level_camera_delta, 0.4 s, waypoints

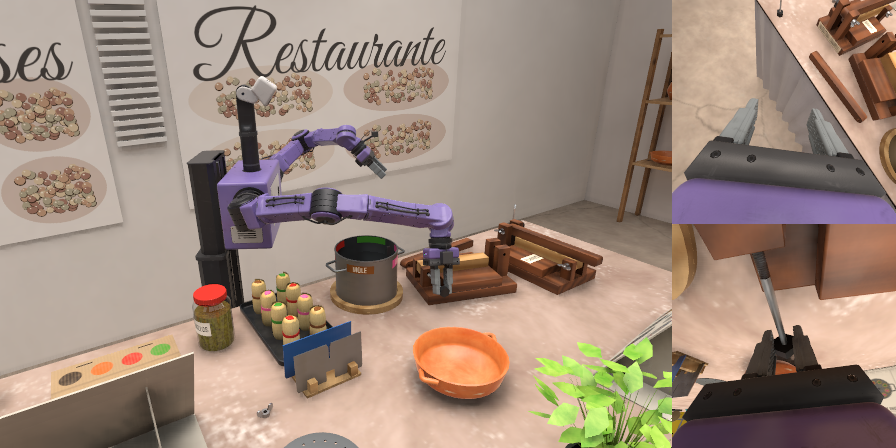R 293 673 1159, 1 92 -38, 97 9 22, 27. L 177 484 1799, 70 71 -10, -14 0 -99, 70. Base. Camera 752, -1 37 93, 100 3 0

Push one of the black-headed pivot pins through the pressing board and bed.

R500499502500501500490 L500500500 B500500500
